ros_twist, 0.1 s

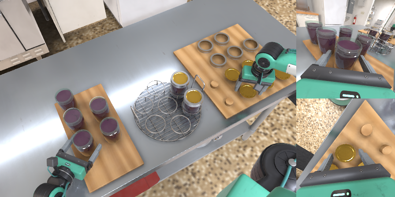R 259 -635 38, 1 1 -100, 87 49 1, 84. L 581 -49 56, 33 -91 -24, -94 -34 0, 92. Base. Camera 194 31 882, 35 -38 -86, -75 -66 -2

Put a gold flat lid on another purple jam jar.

right_twist: {linear: {x: 0.001, y: 0.010, z: -0.015}, angular: {x: 0.00, y: 0.00, z: 0.00}}
right_gripper: {position: 0.084}
left_twist: {linear: {x: 0.003, y: -0.005, z: -0.004}, angular: {x: 0.00, y: 0.00, z: 0.00}}
left_gripper: {position: 0.092}
cmd_vel: {linear: {x: 0.000, y: 0.000}, angular: {z: 0.00}}
